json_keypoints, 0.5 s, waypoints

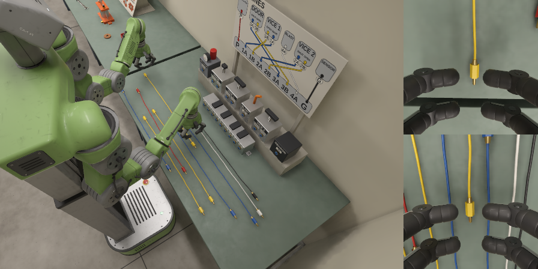R 431 -49 85, 0 0 -100, 100 0 0, 21, tips 18 -19 130, 18 18 130, -18 18 130, -18 -19 130. L 431 493 86, 0 0 -100, -100 0 0, 21, tips 18 18 131, 18 -18 130, -18 -18 130, -18 18 131. Base. Camera 132 -598 1049, 29 45 -84, 85 -52 2
{"right": {"points": [430.8, -49.2, 204.7, 410.5, -49.2, 84.6, 451.4, -49.3, 84.7], "thumb": [18.4, -18.5, 130.5], "index": [18.4, 18.5, 130.3], "middle": [-18.4, 18.5, 130.2], "ring": [-18.4, -18.6, 130.2]}, "left": {"points": [430.9, 492.6, 205.7, 410.6, 492.8, 85.7, 451.3, 492.9, 85.7], "thumb": [18.4, 18.3, 130.5], "index": [18.4, -18.4, 130.5], "middle": [-18.4, -18.4, 130.5], "ring": [-18.4, 18.5, 130.7]}, "base": [0.0, 0.0, 0.000]}

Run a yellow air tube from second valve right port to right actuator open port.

{"right": {"points": [434.2, -49.1, 203.3, 413.7, -49.0, 83.4, 454.3, -49.1, 83.3], "thumb": [18.4, -19.1, 129.9], "index": [18.4, 18.1, 130.5], "middle": [-18.4, 18.1, 130.5], "ring": [-18.4, -18.3, 130.4]}, "left": {"points": [433.7, 492.6, 203.6, 413.2, 492.7, 83.6, 453.9, 492.8, 83.6], "thumb": [18.4, 18.2, 129.9], "index": [18.4, -18.8, 130.7], "middle": [-18.4, -18.8, 130.7], "ring": [-18.4, 18.8, 130.9]}, "base": [0.4, 0.0, 0.000]}
